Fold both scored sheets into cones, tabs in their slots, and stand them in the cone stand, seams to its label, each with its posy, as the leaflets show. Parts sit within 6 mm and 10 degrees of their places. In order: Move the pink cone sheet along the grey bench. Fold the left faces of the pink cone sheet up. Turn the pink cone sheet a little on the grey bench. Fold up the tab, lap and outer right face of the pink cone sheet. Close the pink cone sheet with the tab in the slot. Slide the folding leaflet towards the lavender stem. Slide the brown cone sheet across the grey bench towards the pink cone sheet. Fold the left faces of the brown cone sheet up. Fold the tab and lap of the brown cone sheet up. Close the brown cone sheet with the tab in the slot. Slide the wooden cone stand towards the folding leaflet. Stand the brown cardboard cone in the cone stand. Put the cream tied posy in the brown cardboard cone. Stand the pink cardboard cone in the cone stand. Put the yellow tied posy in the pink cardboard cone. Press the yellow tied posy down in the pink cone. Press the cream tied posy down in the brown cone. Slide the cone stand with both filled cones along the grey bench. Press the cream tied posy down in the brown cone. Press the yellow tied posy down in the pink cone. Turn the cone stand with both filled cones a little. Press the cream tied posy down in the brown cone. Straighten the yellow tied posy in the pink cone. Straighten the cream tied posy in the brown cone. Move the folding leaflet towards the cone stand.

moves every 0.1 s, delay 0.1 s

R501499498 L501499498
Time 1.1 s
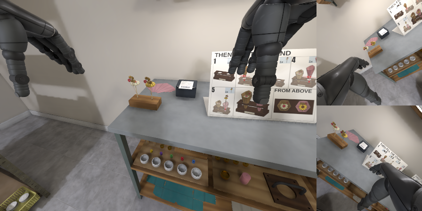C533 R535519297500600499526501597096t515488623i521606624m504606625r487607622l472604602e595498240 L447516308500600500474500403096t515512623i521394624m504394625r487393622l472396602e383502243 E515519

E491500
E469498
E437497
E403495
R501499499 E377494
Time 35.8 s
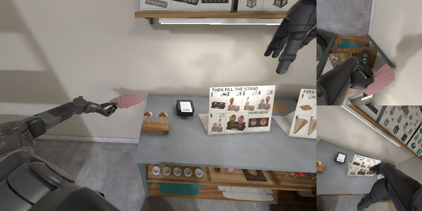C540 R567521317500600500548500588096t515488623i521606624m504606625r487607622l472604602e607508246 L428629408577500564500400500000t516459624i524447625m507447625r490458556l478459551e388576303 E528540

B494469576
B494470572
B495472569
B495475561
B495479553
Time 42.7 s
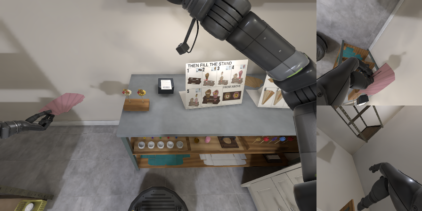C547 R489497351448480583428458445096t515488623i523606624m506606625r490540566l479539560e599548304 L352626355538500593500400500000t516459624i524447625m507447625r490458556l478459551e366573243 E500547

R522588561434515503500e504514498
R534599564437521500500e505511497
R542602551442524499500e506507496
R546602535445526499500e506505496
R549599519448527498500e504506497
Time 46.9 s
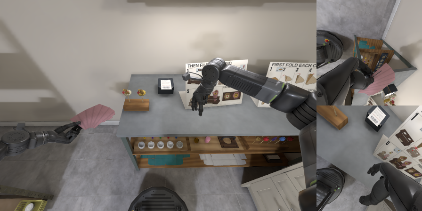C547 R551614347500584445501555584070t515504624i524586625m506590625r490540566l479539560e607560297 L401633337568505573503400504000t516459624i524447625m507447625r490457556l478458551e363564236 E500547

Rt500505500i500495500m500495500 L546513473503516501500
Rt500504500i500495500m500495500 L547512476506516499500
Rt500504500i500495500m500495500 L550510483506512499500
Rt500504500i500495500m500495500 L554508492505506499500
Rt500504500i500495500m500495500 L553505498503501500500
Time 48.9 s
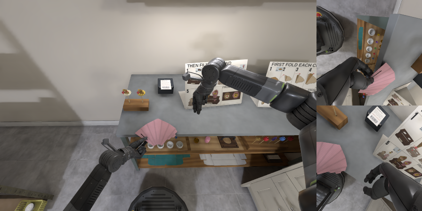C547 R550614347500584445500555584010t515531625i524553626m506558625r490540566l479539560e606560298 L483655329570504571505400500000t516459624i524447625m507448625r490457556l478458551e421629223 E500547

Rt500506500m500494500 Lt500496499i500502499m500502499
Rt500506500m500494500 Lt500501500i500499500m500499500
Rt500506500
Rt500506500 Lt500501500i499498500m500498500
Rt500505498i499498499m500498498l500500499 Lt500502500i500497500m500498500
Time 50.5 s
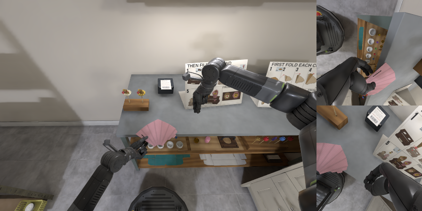C547 R551614347500584445500555584000t515541624i524550625m506550625r490541560l478541555e607560298 L483656329570504571505400500026t515474625i524433626m507433625r490460566l478461560e421629223 E500547

Lr500501501l500501501
Lr500501501
Ri499498499
Rm500499499
R499499500
R498499500 L498500500
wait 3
L497499494e506500490
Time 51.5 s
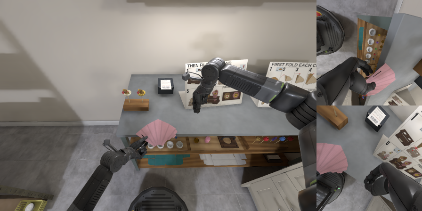C547 R550614347500584445501555584000t515541624i524550625m506550624r490541560l478541555e606560298 L482656329570504571505400500026t515474625i524433626m507433625r490460566l478461560e420629223 E500547

L493499486e508498480
L490500478
L488499474
L486496470
L487492469
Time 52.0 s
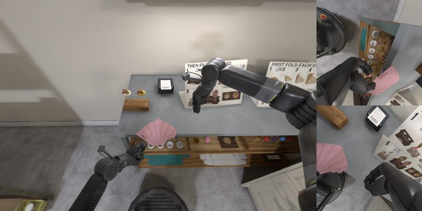C547 R550614347500584445500555584000t515541624i524550625m506550624r490541560l478541555e606560298 L477655318570504571506400500026t515474625i524433626m507433625r490460566l478461560e419626211 E500547

L491484472
L496475476
L501465484e500493485
L504462491500499500500e509499491
L504473497e511502496
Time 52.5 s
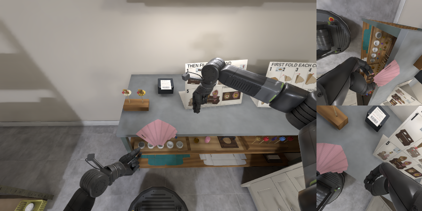C547 R550614347500584445500555584000t515541624i524550625m506550624r490541560l478541555e606560298 L476642308570504571506400501026t515474625i524433626m507433625r490460566l478461560e418621201 E500547

Le506501498
hold
hold
hold
Lt504498500i500495500m500499500
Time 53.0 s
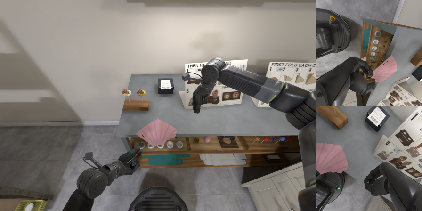C547 R550614347500584445500555584000t515541624i524550625m506550624r490541560l478541555e606560298 L476640308570504572506400501026t515474625i524433626m507433625r490460566l478461560e419622200 E500547

Lt528485497i501481501m500488503r500501505l501500501
Lt546466485i503453493m500456502r498491535l500500514
Lt545450468i503435475m499437492r493449554l492477540
Lt519443457i501449474m498433475r493405530l482436536
Lt494453462i500476483m498459476r495412499l481424511
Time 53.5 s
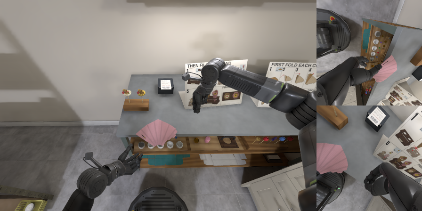C547 R550614347500584445500555584000t515541624i524550625m506550624r490541560l478541555e606560298 L476640308570504572506400501042t571423595i527366607m506367619r484410622l471437602e419622200 E500547

Lt488474479i500492492m498482485l488445488
Lt492492496i500499498m499497496r500487491l497479488
Lt496503506i501506506m500519513r501507505l499496498
Lt493512514i502514513m500576519r503554517l502519511
Lt485518516i502526518m501605482r506594490l512564506
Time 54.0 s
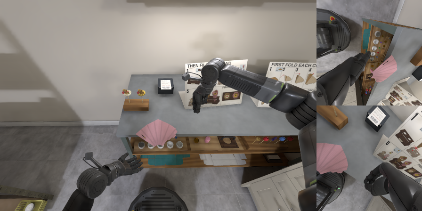C547 R550614347500584445500555584000t515541624i524550625m506550624r490541560l478541555e606560298 L476640308570504572506400501015t556402582i528366607m504379623r484380616l460388595e419622200 E500547

Lt478518512i502520513m501582446r506584449l518577473
Lt481512506i501512507m501534447r504543443l513552452
Lt490506502i500507503l508515460
Lt498502500m500500493r500500492
Lt500502500m500499495r500499495l501499495
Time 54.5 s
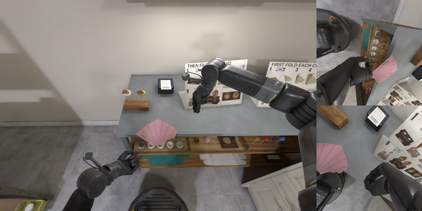C547 R550614347500584445500555584000t515541624i524550625m506550624r490541560l478541555e606560298 L476640308570504572506400501000t533420594i529390621m505461568r490464563l478463556e419622200 E500547

R495500501 L493500498501504502500m500499496r500498496
R489502501 L482501496502510505500r500500498
R481504502 L472501494502515507500r500499499
R476505503 L468502493502518507500
R472506504501499500500 L467502493501519506500
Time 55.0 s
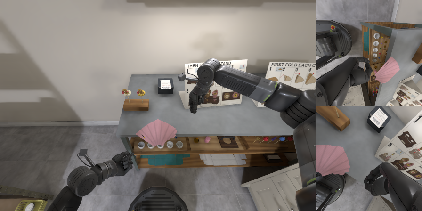C547 R544616348500584445500555584000t515541624i524550625m506550624r490541560l478541555e602561301 L467641305581509558514401496000t533422594i529390621m505460564r490462559l478462554e400614205 E500547

R470507504 L467502493500519506500
R468507503 L467502492500519506500
R467507503 L468502491500519506500
R466507504 L468502492499518505500
R466507504e473502512 L468502493499518505500
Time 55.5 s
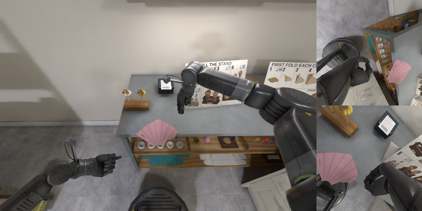C547 R528620350500584446500554584000t515541624i524550625m506550624r490541560l478541555e591564307 L452642300594518528521403491000t533422594i529390621m505460564r490462559l478462554e377594215 E500547

R466508503e473500511 L468503493499519505500
R467507503e472501510 L468503493500519505500
R467507503 L479505501502514505500
R467507503 L499510512506506505500
R467508503500499501500 L521514520509500506500
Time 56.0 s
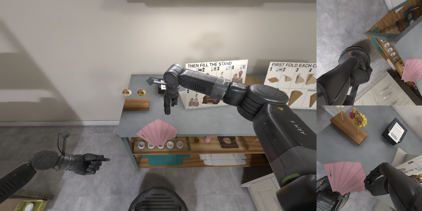C547 R510624352500584446500554584000t515541624i524550625m506550624r490541560l478541555e576565313 L440646299596526505526405482000t533422594i529390621m505460564r490462559l478462554e372587222 E500547

R468508504 L537516520511497507500
R468508503 L543513516513500508500
R467507503 L539509510514506508500
R467508502 L532506506515509507500
R470510501 L528504504516508504500
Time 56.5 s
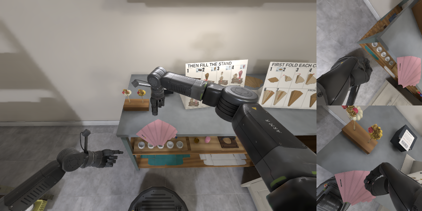C547 R493628355500584445499555584000t515541624i524550625m506550624r490541560l478541555e558568315 L458653306593536506535416460000t533422594i529390621m505460564r490462559l478462554e381603226 E500547

R475512500 L527501504517505501500
R480514498 L526498505518501498500
R487516497 L525496505519498496500
R494516496 L525496505519496495500
R499515495 L523497506518497496500
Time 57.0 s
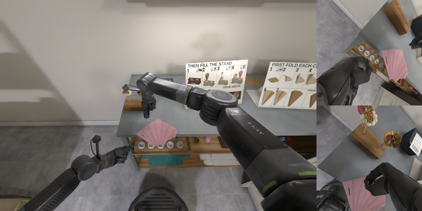C547 R484636354500584445499555584000t515541624i524550625m506550624r490541560l478541555e548572313 L471652310595529515532431434000t533422594i529390621m505460564r490462559l478462554e392612219 E500547

R501513495e500504499 L521499506518498498500
R501509496 L516500504514499500500
R501504498 L508500502507500501500
hold
L500499500
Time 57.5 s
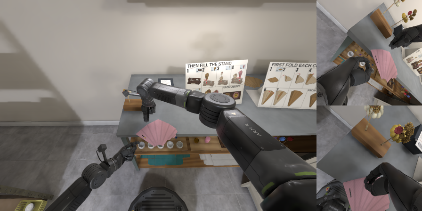C547 R484640353500584446499554584000t515541624i524550625m506550624r490541560l478541555e548573313 L477652312595524521531445423000t533422594i529390621m505460564r490462559l478462554e398617216 E500547

hold
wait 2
R502499500
R503499500 L502499500
hold
hold
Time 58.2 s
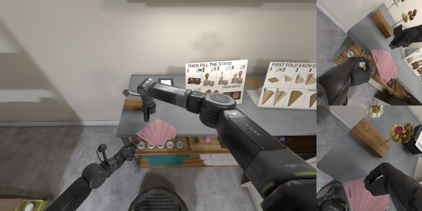C547 R484640353500584446499554584000t515541624i524550625m506550624r490541560l478541555e549573313 L477652312595524521532444423000t533422594i529390621m505460564r490462559l478462554e399617216 E500547

hold
R501511497
R501523496
R501528495
R501524496
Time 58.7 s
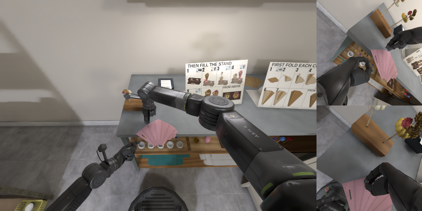C547 R484648352500584445499555584000t515541624i524550625m506550624r490541560l478541555e548577312 L477652312595524521532444423000t533422594i529390621m505460564r490462559l478462554e399617216 E500547

R501519497
R501513498
R501507499
hold
hold
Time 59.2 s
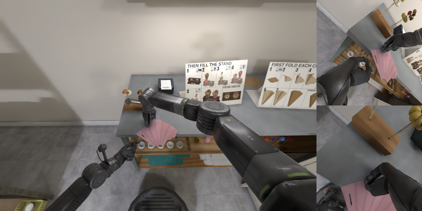C547 R484653352500584446499554584000t515540624i523548624m506548624r490541560l478541555e547580311 L477652312595524521532444423000t533422594i529390621m505460564r490462559l478462554e399617216 E500547

hold
R501502498t501504499 L504501508
R501502497i500501501 L507503516
L510502517
L511501513
Ri501502500 L510499509
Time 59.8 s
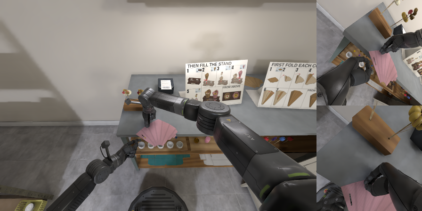C547 R484653351500584446499554584000t515539624i523547625m506548624r490541560l478541555e547580311 L480653317595524521531444423000t533422594i529390621m505460564r490462559l478462554e402621221 E500547

Rt501504498 L509497507
R501502498 L506495504
L503493501
Rt501504499i501504501 L500490499
Ri501504501 L500488499
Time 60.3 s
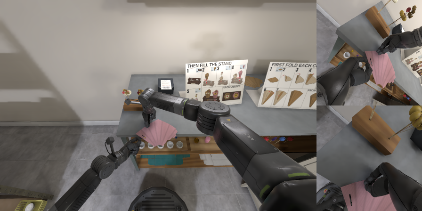C547 R484653351500584446499554584000t514538624i523546624m506547623r490541560l478541555e547580311 L482651320595524521532444423000t533422594i529390621m505460564r490462559l478462554e405622222 E500547

L501489501
L502488503
L504488505
Ri502505501 L505489506
Rt501504498i502505501 L506491508
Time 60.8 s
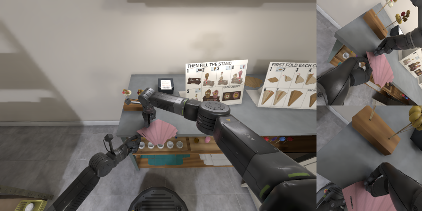C547 R484653352500584446499554584000t514538624i522545624m506548624r490541560l478541555e547580311 L483646321595524521532444423000t533422594i528390621m505460564r490462559l478462554e406623224 E500547

L507492509
Ri502506501 L508495510
L508498509i502500500
Rt500503499i502506501 L506498506
Ri502506501 Li503499500
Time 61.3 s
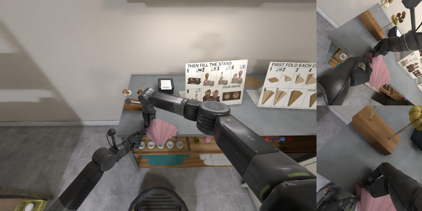C547 R484653351500584446499554584000t514538623i523546624m506548623r490541560l478541555e547580311 L486643325595524521532444423000t533422594i528391621m505460564r490462559l478462554e409625228 E500547

Ri502505501 L498499496
Ri502505501 L494499491
L490502488
R501500498 L489505487i499500500
R501495499 L488508487
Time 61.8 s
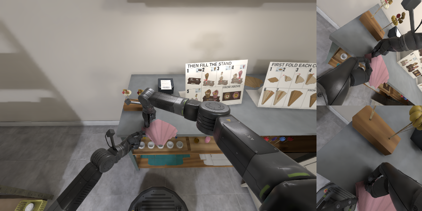C547 R484653351500584446499554584000t514538623i523546624m506547623r490541560l478541555e547580311 L483644322595524521532444423000t533422594i530390621m505460564r490462559l478462554e405623224 E500547

R504489500i501505501 L490512487i499500500
R520488501 L499519489
R534493501t501503499i501503500e535495504 L509523492
R530502500i501503500 L516518497
R513508499 L516508502
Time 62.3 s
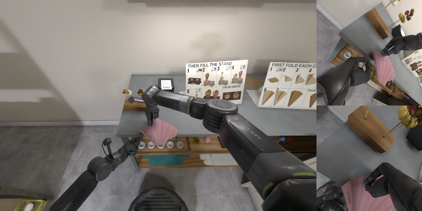C547 R493650352500584446499554584000t514539623i523547625m506549624r490541560l478541555e558578312 L482652317595524521531444423000t533422594i529390621m505460564r490462559l478462554e406622220 E500547

R501509499 L512502504
R499507500 L508500503
L510497504
R500502499 L512495505
Ri501504501 L510493504
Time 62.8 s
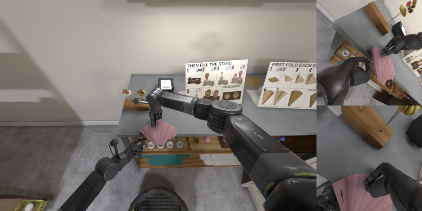C547 R494653352500584446499554584000t514538623i523546624m506547623r490541560l478541555e556580312 L488653319595524521531444423000t533422594i529390621m505460564r490462559l478462554e412626222 E500547

L505492502
L501490500
L500488500
L502487501
L504488502
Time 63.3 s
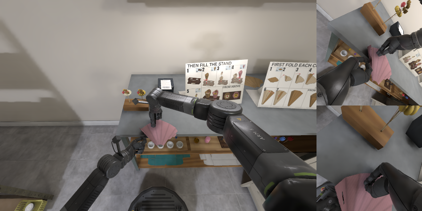C547 R493653352500584446499554584000t514538623i523546624m506547623r490541560l478541555e556580311 L489649320595525521532444423000t533422594i528390621m505460564r490462559l478462554e413626222 E500547

Ri502505501
Ri502505501 L502498500i501501500
Ri502505501 L498506499
L494513497e490495498
Rt500503499 L488513495i501501500
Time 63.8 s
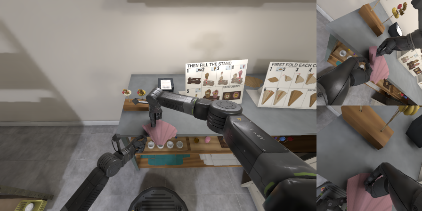C547 R493653352500584446499554584000t514538623i523546624m506547623r490541560l478541555e556580311 L490648320595524521532444423000t533422594i529390621m505460564r490462559l478462554e412626222 E500547

L484508495
L488504497
Li499499500
L500499500
hold
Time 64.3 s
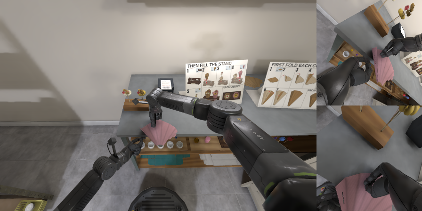C547 R493653352500584446499554584000t514538623i523546624m506547623r490541560l478541555e556580311 L485651319595524521532444423000t533422594i529390621m505460564r490462559l478462554e408624221 E500547

hold
R501495499 L497492499500498500500
R501489501500499500500 L492486500500497500500
R499489512500498500500 L489487505500497500500
R497494521500497500500t501503499 L487492510
R497503517 L489495514
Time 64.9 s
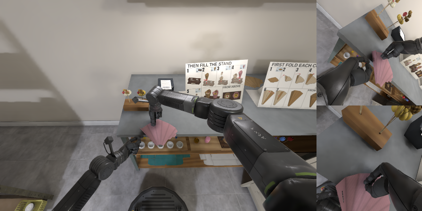C547 R493650355501584446497554584000t514539623i524547625m506549624r490541560l478541555e552578312 L481647320594524524534444424000t533422594i528390621m505460564r490462559l478462554e406623221 E500547

R499508508500499500500i501503500 L491498516
R501509501 L497500514
R502507499 L501500509
L506500506
Rt501504500i501504501 L509499505
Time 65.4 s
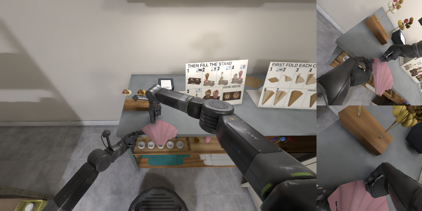C547 R493653358502584446496554584000t514538623i523546624m506548623r490541560l478541555e549579311 L478647326594524524534444424000t533422594i528390621m505460564r490462559l478462554e405623226 E500547

Ri501504501 L510495505
L510491504
L510489504
L513489505i501500500
Rt501503499 L515491506
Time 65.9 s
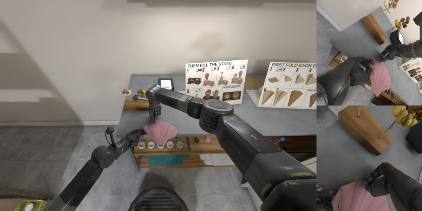C547 R493653359502584446496554584000t514539624i523546624m506548624r490541560l478541555e549579311 L483644329594524525535444425000t533422594i528390621m505460564r490462559l478462554e411626229 E500547

Ri501504501 L517492507i501500500
Ri501505501 L519494508
L520495510
Ri502505501 L518498508
Rt500503499i502505501 L515500507e509504511
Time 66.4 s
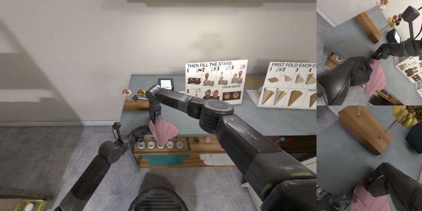C547 R493653358502584446496554584000t514538624i523546624m506548624r490541560l478541555e549579311 L491641333594524525534444424000t533422594i529390621m505460564r490462559l478462554e418629234 E500547

Ri502505501 L512501505e506502508
Ri502505501 L508502504e505502505
L505501501
hold
Ri502506501 L497497497i499501500
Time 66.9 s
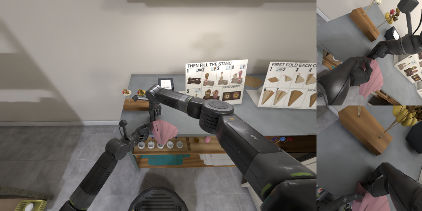C547 R493653358502584446496554584000t514538624i523546624m506548623r490541560l478541555e549579311 L495642335594524525534444424000t533422594i529390621m505460564r490462559l478462554e421630236 E500547

Ri502506501 L492495495
Ri502506501 L487497493
Ri502506501 L485500492i500500501
Ri502506501 L484502492i500499500
Ri502506501 L484504492
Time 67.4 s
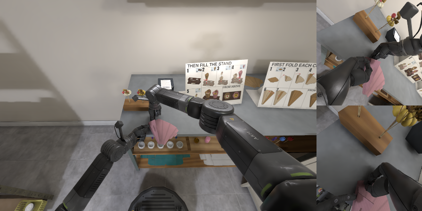C547 R493653358502584446496554584000t514538624i523546624m506548623r490541560l478541555e549579311 L489641332594524525534444424000t533422594i529390622m505460564r490462559l478462554e415628232 E500547

Ri502506501 L484505491
R501501499i502506501 L484505489
R501496499i502506501 L492509481
R504490499i502506501 L505514475
R518489495i501504501 L517520475
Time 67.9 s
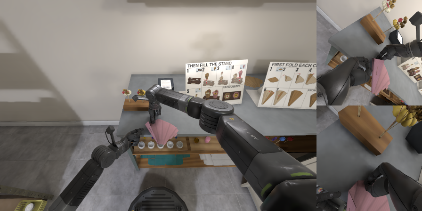C547 R493652358502584446496554584000t514539623i524548625m506549624r490541560l478541555e550579311 L483645325594524525534444424000t533422594i529390621m505460564r490462559l478462554e410625224 E500547

R532493492i501503500e539495502 L524522480
R527502493i501503500 L522518489
R512507497i501503500 L517511497
R500509499t500503499i501503500 L510505501
R498507500 L508502502
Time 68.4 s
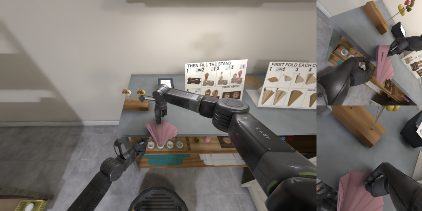C547 R501652356502584446496554584000t514539623i524548625m506549624r490541560l478541555e559579312 L491654319594524525534444424000t533422594i529390621m505460564r490462559l478462554e417627219 E500547

R499504499 L512499502
L517495503
L514492502
Ri501504501 L506491501
L500490500
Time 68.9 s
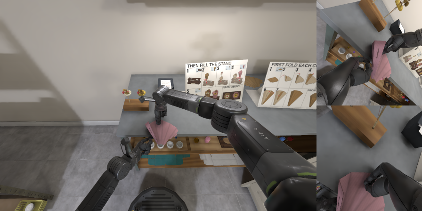C547 R501653356502584446496554584000t514539624i523546624m506547623r490541560l478541555e559579312 L497652320594524525534444424000t533422594i529390621m505460564r490462559l478462554e423629220 E500547

L499490500
L502489500
L504490501
L504493501
L502498500i502501501
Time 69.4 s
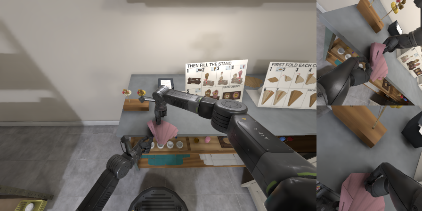C547 R501653356502584446496554584000t514538624i523546624m506547623r490541560l478541555e560579312 L498648320594525525535444425000t533422594i527389621m505460564r490462559l478462554e425630220 E500547

R500503499 L498506500
L494514499i502502500
L488514498i502500500e481495500
L484510497i501500500e478494499
L487504498i500499500e485495499
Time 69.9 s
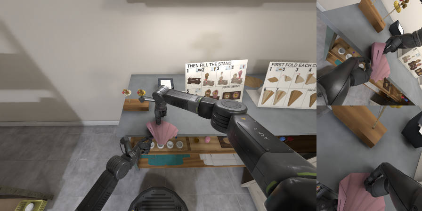C547 R501653356502584446496554584000t514538624i523546624m506547623r490541560l478541555e559579312 L495652320594524525534444424000t533422594i530390622m505460564r490462559l478462554e419628220 E500547

Ri502505501 Li499500500
hold
L501500500
hold
hold
L498497498500499500500
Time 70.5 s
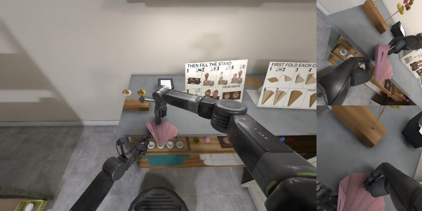C547 R501653356502584446496554584000t514538624i523546624m506547623r490541560l478541555e559579312 L493653320594524525534444424000t533422594i529390622m505460564r490462559l478462554e418628220 E500547

L495493497500497500500
L492487500
L490483506
L489486517
R500501499 L490493525
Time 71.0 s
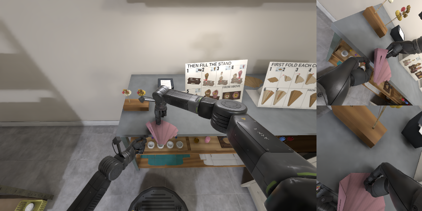C547 R501653356502584446496554584000t514538624i523546624m506547623r490541560l478541555e559579312 L489647322593524527536444425000t533422594i529390622m505460564r490462559l478462554e416627221 E500547

R500496499 L493498525
R501490501i501505501 L496499519
R501489512500498500500t500503499 L499499513
R502493521500497500500i501503500 L500499509
R501502517i501503500 L501499505
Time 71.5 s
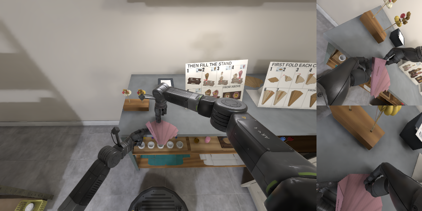C547 R502650360504584446494554584000t514539623i523547625m506549624r490541560l478541555e556578312 L486647331593524527536444425000t533422594i529390622m505460564r490462559l478462554e415628229 E500547

R500507507i501503500
R500509500t501503499i501503500
R501507499i501503500 L501499499
L503500501
L505500503
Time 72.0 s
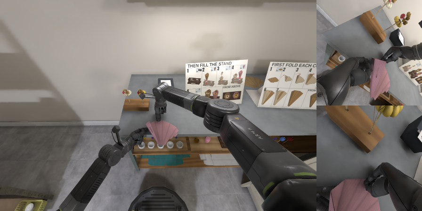C547 R502653363504584446494554584000t514539623i523546624m506548624r490541560l478541555e553579312 L487647332593524527536444425000t533422594i529390622m505460564r490462559l478462554e416628230 E500547

L509500505
L511500506
L511496505
Ri501505501 L510491503
Ri501505501 L511488502
